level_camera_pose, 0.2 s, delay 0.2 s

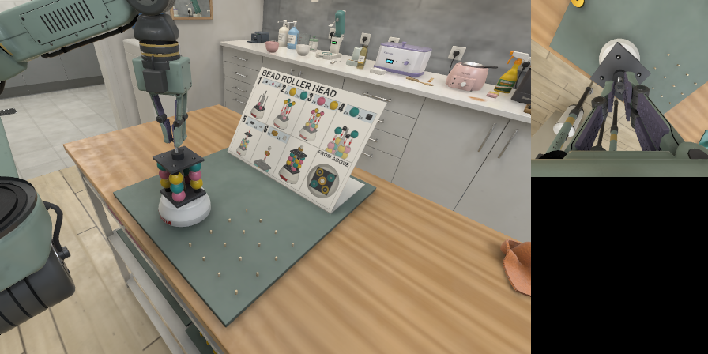R -176 248 497, 0 100 0, 100 0 -8, 13. Base. Camera 470, 3 57 82, 100 -6 0
R456562374500600500600500492013 B500500500

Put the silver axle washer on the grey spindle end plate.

R456565374500600500600500491008
